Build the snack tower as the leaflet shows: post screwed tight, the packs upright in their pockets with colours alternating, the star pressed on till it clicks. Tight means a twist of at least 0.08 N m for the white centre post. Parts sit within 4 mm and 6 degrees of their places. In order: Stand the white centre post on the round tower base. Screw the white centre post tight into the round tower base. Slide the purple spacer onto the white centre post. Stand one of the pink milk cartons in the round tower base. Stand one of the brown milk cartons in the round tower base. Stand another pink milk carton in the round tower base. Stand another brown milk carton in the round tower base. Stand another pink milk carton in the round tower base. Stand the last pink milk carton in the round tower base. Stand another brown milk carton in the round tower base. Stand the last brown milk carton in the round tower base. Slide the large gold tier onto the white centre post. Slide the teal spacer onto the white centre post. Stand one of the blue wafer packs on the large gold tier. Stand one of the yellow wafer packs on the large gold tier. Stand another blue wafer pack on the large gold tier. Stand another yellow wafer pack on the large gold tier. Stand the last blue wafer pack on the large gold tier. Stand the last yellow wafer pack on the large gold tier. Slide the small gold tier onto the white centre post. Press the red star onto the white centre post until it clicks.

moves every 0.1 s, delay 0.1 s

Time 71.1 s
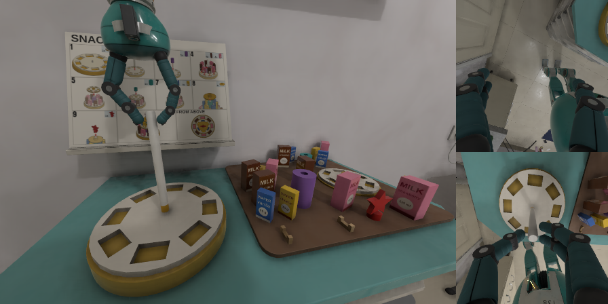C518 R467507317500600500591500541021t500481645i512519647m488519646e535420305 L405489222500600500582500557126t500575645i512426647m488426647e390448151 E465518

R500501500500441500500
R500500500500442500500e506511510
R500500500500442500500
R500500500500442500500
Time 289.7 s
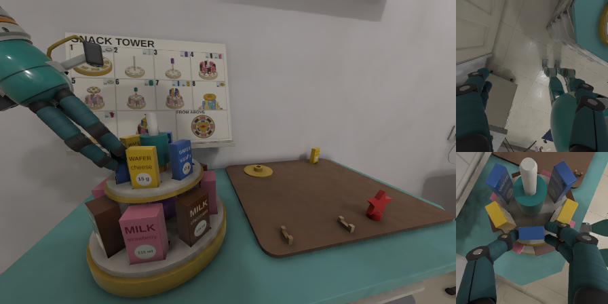C518 R455521308538587531563500422039t500471645i512528646m488528647e502445298 L405489222500600500582500557126t500575645i512426647m488426647e390448151 E465518

R500489500t500499500m500501500
R500476501
R505464505
R513457509500501500500t500497500i500503500m500503500
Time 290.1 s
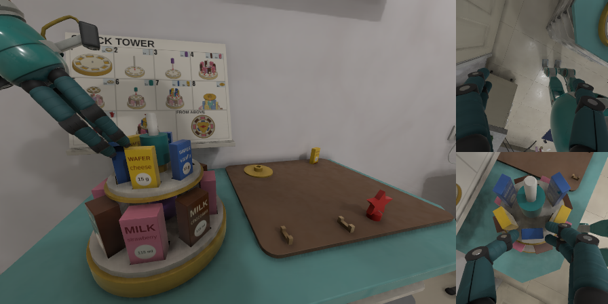C518 R455514308538587531563500422041t500471645i512529646m488528647e503442297 L405489222500600500582500557126t500575645i512426647m488426647e390448151 E465518

R525467518501501501500t500494500i500505500m500505500
R536485525501502502500i500505500m500505500e538479518
R542500529504506505500
R544508530507511509500
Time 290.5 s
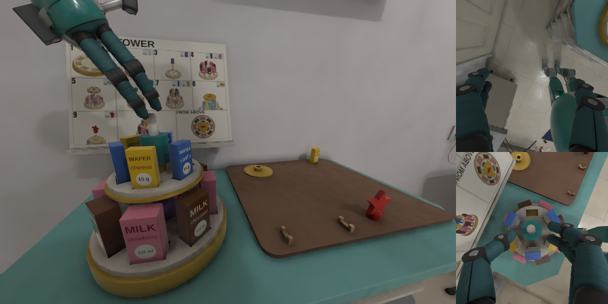C518 R467503317536588531561503421050t500466645i512533646m488533647e516432302 L405489222500600500582500557126t500575645i512426647m488426647e390448151 E465518

R544512529508513511500
R543512528507513512500
R543512529507512512500
R543513529507513512500e550499511
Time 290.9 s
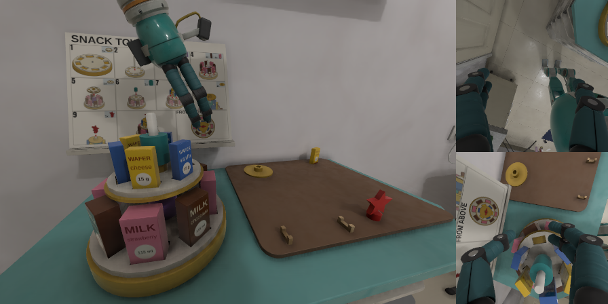C518 R486508330527589536543522412052t500465645i512534646m488534647e537428311 L405489222500600500582500557126t500575645i512426647m488426647e390448151 E465518

R543513529506513513500e550502508
R543512529506513513500
R544512529505513513500
R544513529505513513500
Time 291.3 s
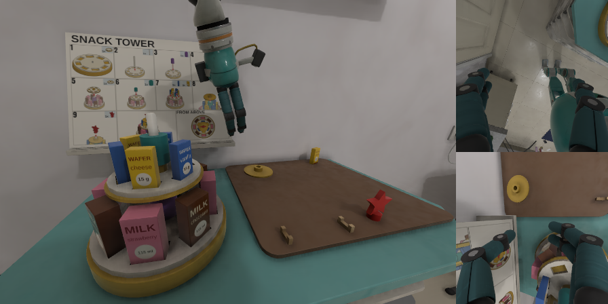C518 R505513343517590540519537409052t500465645i512534646m488534647e560429315 L405489222500600500582500557126t500575645i512426647m488426647e390448151 E465518

R543512529505513513500
R543512528504512513500
R543513529504513513500
R544513529503513513500
